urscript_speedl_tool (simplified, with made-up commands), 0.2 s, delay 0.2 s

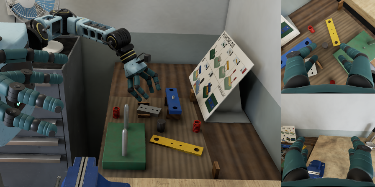R -115 204 372, 94 29 17, 16 4 -99, 112, tips 19 -66 131, 19 66 131, -19 66 131, -19 -66 131. L 46 532 969, 51 79 -33, -61 6 -79, 57, tips 19 36 131, 19 -37 131, -19 -37 131, -19 37 131. Base. Camera 704, 2 48 87, 100 -3 0

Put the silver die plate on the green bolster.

right: speedl(in_tool([0.000, 0.000, 0.000, 0.00, 0.00, 0.00]), a=5)
right: rq_move(0)
right: set_thumb([0.000, 0.000, 0.000])
right: set_index([0.000, 0.000, 0.000])
right: set_middle([0.000, 0.000, 0.000])
right: set_ring([0.000, 0.000, 0.000])
left: speedl(in_tool([-0.104, -0.159, 0.107, 0.06, -0.93, -0.45]), a=5)
left: rq_move(123)
left: set_thumb([0.000, 0.000, 0.000])
left: set_index([0.000, 0.000, 0.000])
left: set_middle([0.000, 0.000, 0.000])
left: set_ring([0.000, 0.000, 0.000])
set_base([0.000, 0.000, 0.00])
